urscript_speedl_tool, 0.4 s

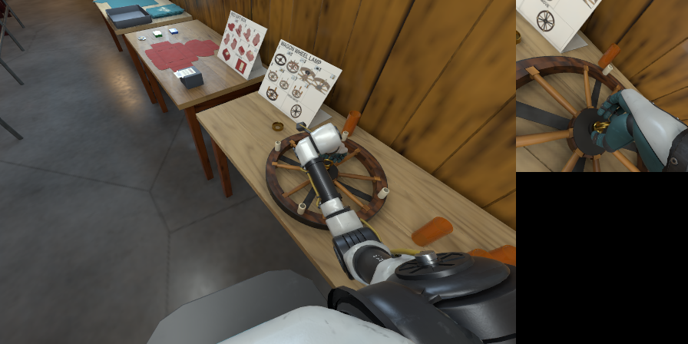R 259 609 539, 0 100 1, 69 0 72, 32, tips 15 23 124, 21 70 125, 4 70 125, -12 72 121, -28 72 109. Base. Camera 1503, 0 78 62, 100 0 0

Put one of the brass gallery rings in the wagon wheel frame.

speedl(in_tool([-0.059, -0.044, -0.100, 0.00, 0.00, 0.35]), a=5)
rq_move(169)
set_thumb([0.000, 0.000, 0.000])
set_index([0.000, 0.000, 0.000])
set_middle([0.000, 0.000, 0.000])
set_ring([0.000, 0.000, 0.000])
set_little([0.000, 0.000, 0.000])
set_base([0.000, 0.000, 0.000])
